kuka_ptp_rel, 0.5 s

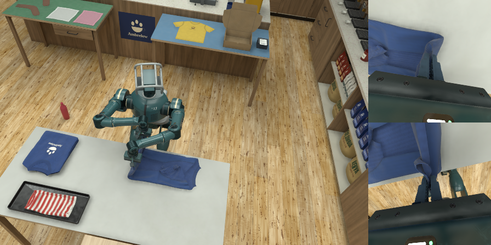R joints 103 9 -79 106 -74 98 100, 319 38 966, 0 0 -100, -1 -100 0, 7. L joints 109 9 -99 63 -70 93 53, 539 28 965, 0 -1 -100, 1 -100 1, 4. Torso joints 278. Base. Camera 1533 432 2618, -66 -6 -75, -18 98 7

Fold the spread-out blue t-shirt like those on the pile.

R: PTP_REL {A1 0.02, A2 -0.11, A3 -0.02, A4 -0.09, A5 0.00, A6 0.02, A7 0.01}
R: GRIP(6.6)
L: PTP_REL {A1 0.00, A2 0.10, A3 0.01, A4 0.09, A5 0.00, A6 -0.03, A7 -0.01}
L: GRIP(0.0)
SET_base({forward 0.0, left 82.3, turn_left -0.11})
